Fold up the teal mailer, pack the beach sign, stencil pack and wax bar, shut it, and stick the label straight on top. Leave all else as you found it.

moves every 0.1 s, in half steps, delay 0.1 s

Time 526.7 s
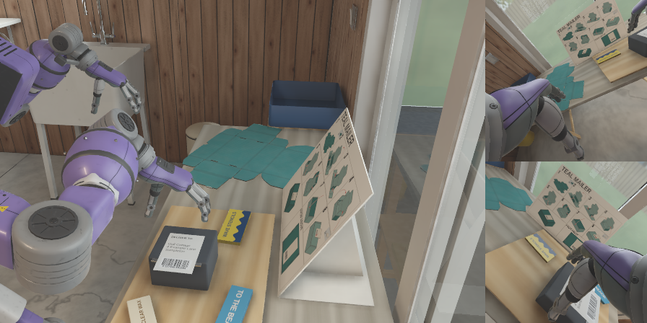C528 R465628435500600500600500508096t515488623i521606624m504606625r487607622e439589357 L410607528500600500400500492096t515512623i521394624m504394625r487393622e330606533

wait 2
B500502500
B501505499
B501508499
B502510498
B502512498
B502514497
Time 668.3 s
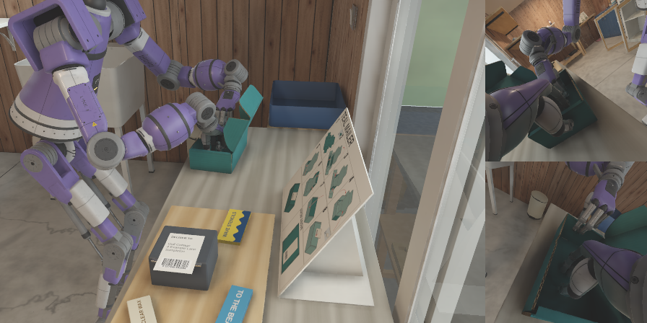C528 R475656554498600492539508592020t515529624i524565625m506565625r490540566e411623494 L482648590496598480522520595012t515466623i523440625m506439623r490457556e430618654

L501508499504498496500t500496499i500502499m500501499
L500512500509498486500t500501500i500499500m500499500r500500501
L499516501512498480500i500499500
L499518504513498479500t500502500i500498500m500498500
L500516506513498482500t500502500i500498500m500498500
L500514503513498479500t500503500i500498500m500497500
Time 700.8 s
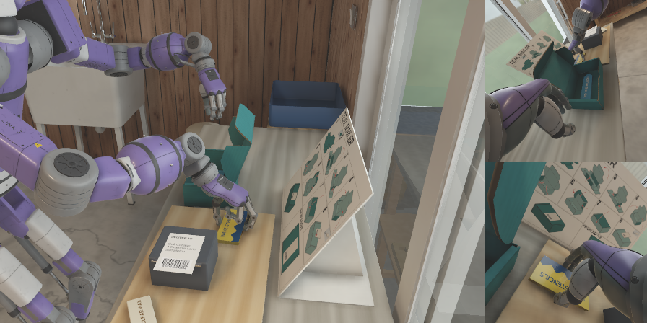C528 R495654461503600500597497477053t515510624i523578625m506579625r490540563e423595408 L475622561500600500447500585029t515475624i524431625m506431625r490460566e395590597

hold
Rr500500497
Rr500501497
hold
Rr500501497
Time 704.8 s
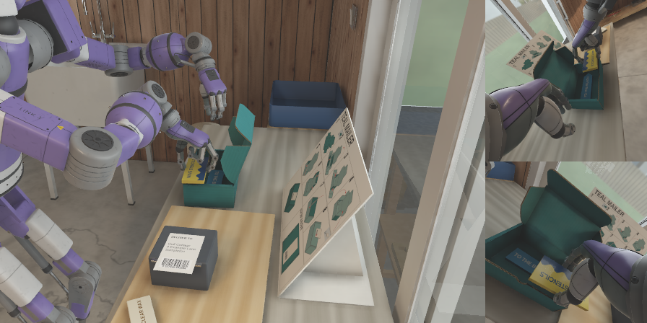C528 R470635501503600499600497494052t515511624i523577625m506578625r490542556e429592425 L475622561500600500447500585029t515475624i524431625m506431625r490460566e395590597

R552564575e493512585
R537596536e479530551
R518588510e480532522
R507554502503498497500e487520507
R501528499
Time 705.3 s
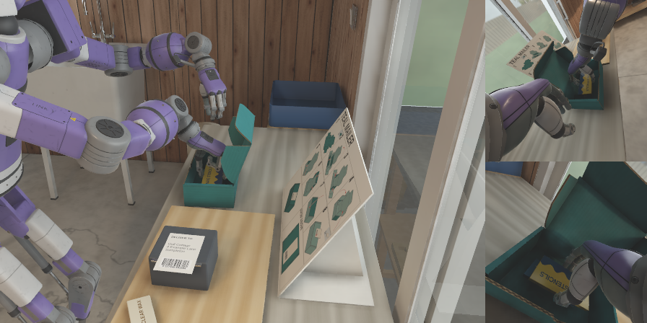C528 R480651515502600499600498494052t515511624i523577625m506578625r490542556e428594445 L475622561500600500447500585029t515475624i524431625m506431625r490460566e395590597

R501514499
hold
R500502500
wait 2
Rt500517498i500492499m500493499
Rt500506500i500497500m500498500
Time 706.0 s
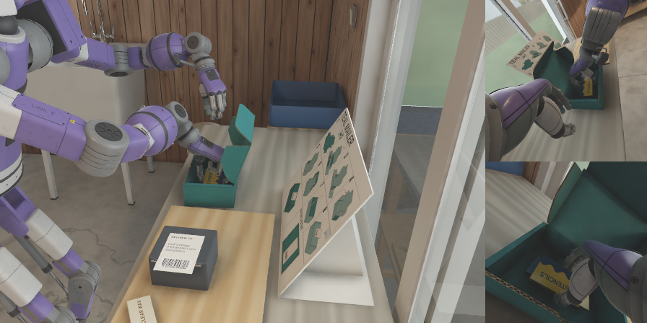C528 R480654515503600500600497494052t515511624i523577625m506578625r490542556e427596445 L475622561500600500447500585029t515475624i524431625m506431625r490460566e395590597

Rt500499500i500501500m500501500
Rt500499500
Rt500498500i500502500m500501500
Rt500498500i500502500m500502500
Rt500495500i500507500m500507500r500499502
Rt500491500i500512500m500512500r500499505
Rt500488500i500515500m500515500r500498506
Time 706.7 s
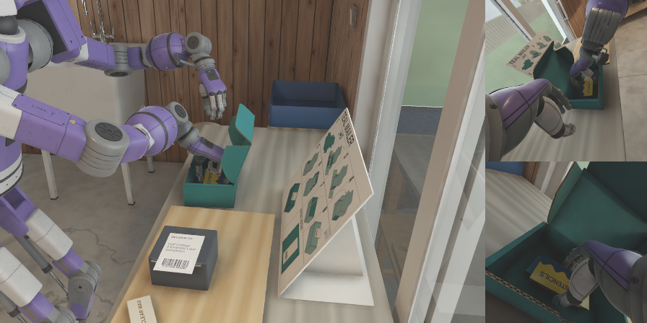C528 R480654515503600500600497494061t514506624i524582625m506583625r490542556e427596445 L475622561500600500447500585029t515475624i524431625m506431625r490460566e395590597

Rt500493500r500499506
Rm500508499r500499505
hold
Rt501500500r500500502
hold
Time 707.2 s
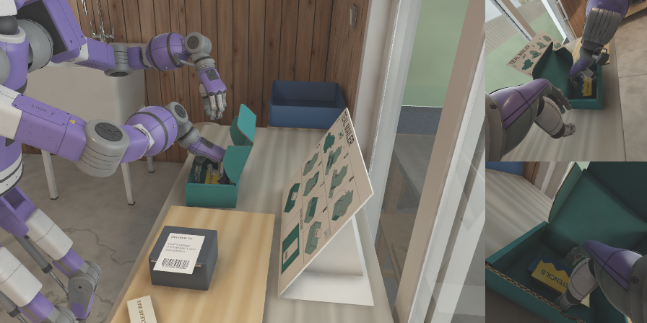C528 R480654515503600500600497494087t514496625i524597625m506599625r490540565e427596445 L475622561500600500447500585029t515475624i524431625m506431625r490460566e395590597

hold
R500494500
R500482500m500499500
R500460500m500498500
R500442500
R500430500
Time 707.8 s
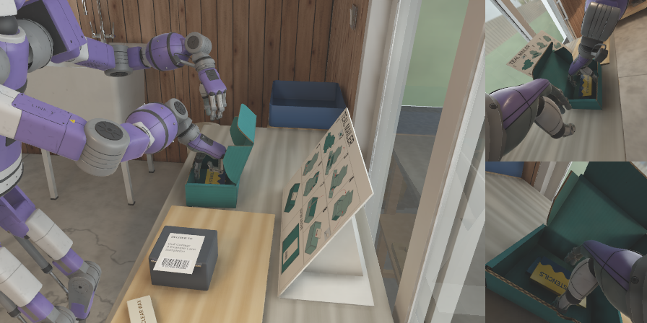C528 R480650515503600500600497494087t515496625i524597625m506599625r490540566e428595445 L475622561500600500447500585029t515475624i524431625m506431625r490460566e395590597

R499432499e519466493
R494444500e520460495
R490458498e517462492
R469472488e510480479
R448482469e505498459
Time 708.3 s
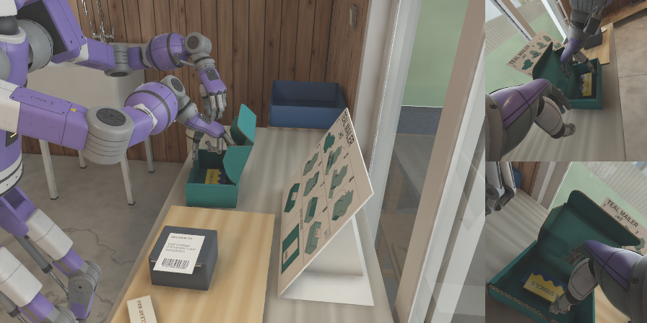C528 R479635514504600500600496494087t515496625i524597625m506598625r490540566e432587442 L475622561500600500447500585029t515475624i524431625m506431625r490460566e395590597

R445490431e499508424
R454496394e492508391
R470500371e481504371
R482504360e472500364
R491504361e454502369
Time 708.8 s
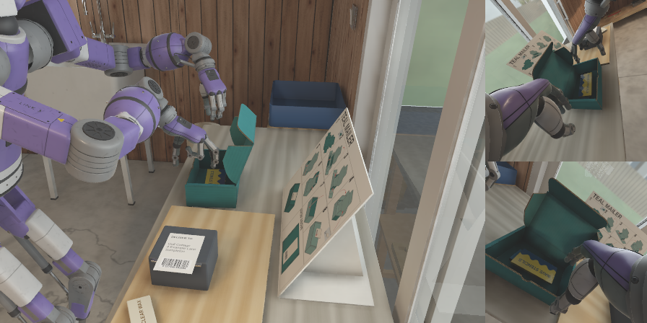C528 R467632495504600500600496494087t515496625i524597625m506598625r490540566e431587421 L475622561500600500447500585029t515475624i524431625m506431625r490460566e395590597

R493504357500498503500e442498367
R490500363499492501500e432484369
R484498360499484501500e418470365
R480494364500480500500e402460372
R477492361500478500500e388452380
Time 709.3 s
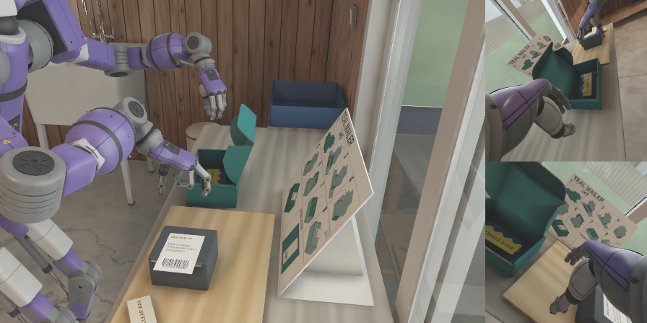C528 R465632460503600500600497500087t515496625i524597625m506598625r490540566e415584387 L475622561500600500447500585029t515475624i524431625m506431625r490460566e395590597

R476492359499478501500e378446396
R477492364500478503500e377444416
R479492362501478501500e375444434
R477494361500478500500e379446450
R477490364500478500500
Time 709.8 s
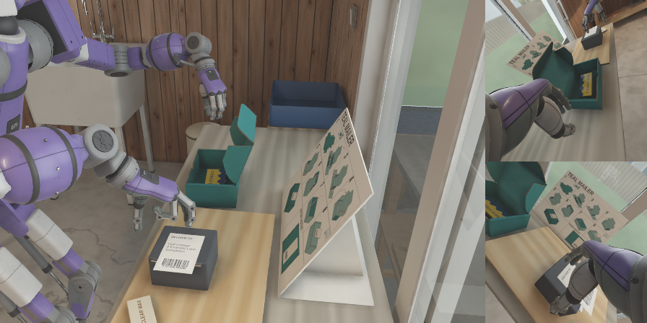C528 R459631424503600501598497520087t515496625i524597625m506598625r490540566e385571362 L475622561500600500447500585029t515475624i524431625m506431625r490460566e395590597

R479496365500478500500
R481520379500480500500
R485548406500484500500
R491568445
R496570479
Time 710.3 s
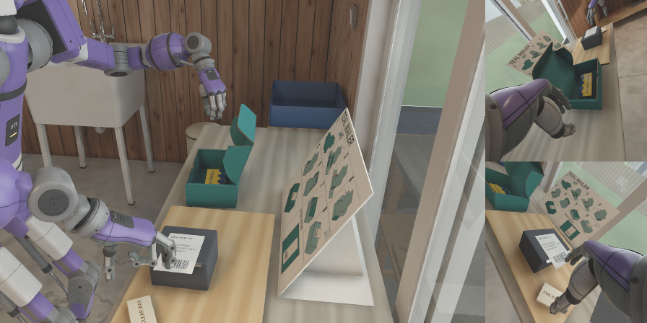C528 R453634393503600502593497537087t515496625i524597625m506598625r490540566e364563357 L475622561500600500447500585029t515475624i524431625m506431625r490460566e395590597

R500546500
R500520503
hold
R499500501500498500500
R500500500
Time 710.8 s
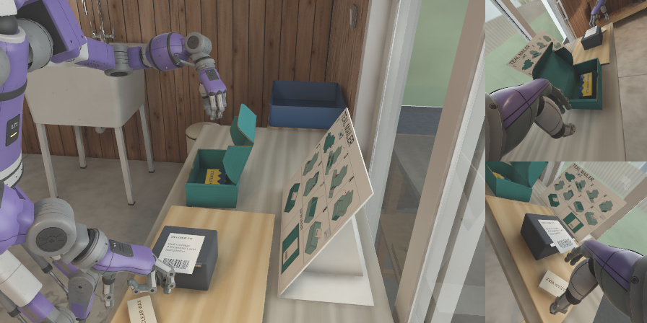C528 R453643391503600501593497538087t515496625i524597625m506598625r490540566e366565357 L475622561500600500447500585029t515475624i524431625m506431625r490460566e395590597

hold
hold
R501522501t500502500i500497500m500496500
R503546503t500508500i500492500m500491501
R501554501t500511500i500488500m500487501
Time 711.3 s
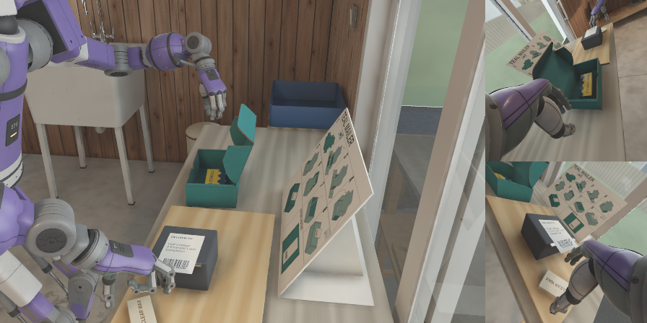C528 R453645391503600502592497539085t515496625i524596625m506597625r490540566e367566357 L475622561500600500447500585029t515475624i524431625m506431625r490460566e395590597

R501544499t500511500i500488500m500488500
R500530500499500499500t500510500i500488500m500488500
R500518500t500510500i500488500m500488500
Rt500510500i500489500m500489500
R500504500t499510500i500495500m500494500
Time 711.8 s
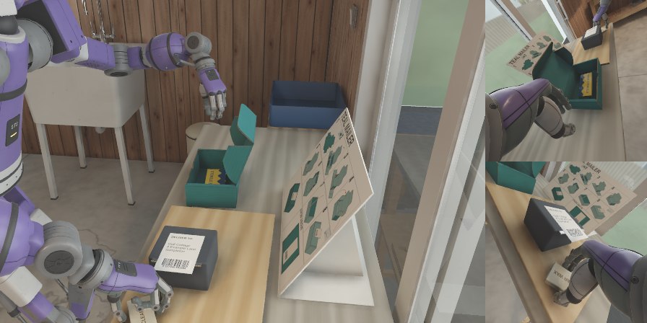C528 R454654391503600501592497539051t516512625i524577626m506577626r490540566e370570358 L475622561500600500447500585029t515475624i524431625m506431625r490460566e395590597

Rt499510500i500497500m500497500
Rt500503499i500497499m500498499
Rt501511498i499493499m500494498r500500498
Rt501518497i499490498m500491497r500500497
Rt501521496r500500497
Rt501523496i499490498m499490497r500500497
